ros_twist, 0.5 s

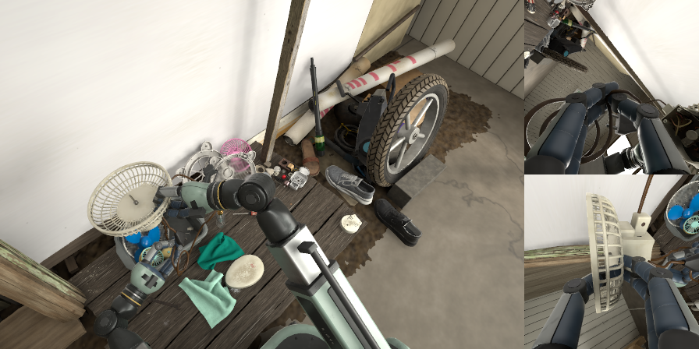R 638 -33 683, 70 55 -46, -35 -30 -89, 0, tips 0 5 139, 12 19 149, -12 17 149. L 627 -36 470, 27 -96 8, 66 25 71, 0, tips 0 -4 142, 12 2 145, -12 3 144. Camera 250 83 1340, 36 -43 -82, -68 -72 8

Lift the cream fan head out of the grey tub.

right_twist: {linear: {x: 0.000, y: 0.000, z: 0.000}, angular: {x: 0.00, y: 0.00, z: 0.00}}
right_gripper: {position: 0.000}
right_thumb: {thumb_x: 0.000, thumb_y: 0.002, thumb_z: -0.004}
right_index: {index_x: 0.000, index_y: 0.000, index_z: 0.000}
right_middle: {middle_x: 0.000, middle_y: 0.000, middle_z: 0.000}
left_twist: {linear: {x: 0.003, y: 0.003, z: 0.018}, angular: {x: -0.25, y: 0.63, z: -0.06}}
left_gripper: {position: 0.000}
left_thumb: {thumb_x: 0.000, thumb_y: 0.000, thumb_z: 0.000}
left_index: {index_x: 0.000, index_y: 0.000, index_z: 0.000}
left_middle: {middle_x: 0.000, middle_y: 0.000, middle_z: 0.000}
